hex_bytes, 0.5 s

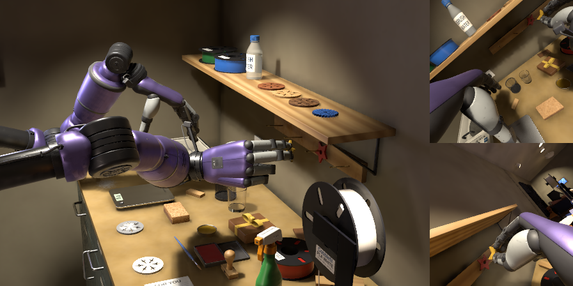R 204 565 1539, 94 8 34, 35 -39 -85, 12, tips 26 57 217, 42 93 219, 11 99 219, -17 75 98, -39 73 89. L -171 633 1859, 0 100 0, -94 0 -35, 168, tips 26 18 216, 37 -182 218, 7 -183 219, -22 -184 213, -49 -181 180. Camera 873, 0 33 94, 100 0 0

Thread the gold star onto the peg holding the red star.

7EC7E09E7813805801FFF80D80E7F48007F37F38007ED7F6800800800800800800800801800800800800000800800800800800800800800800800800800800800800
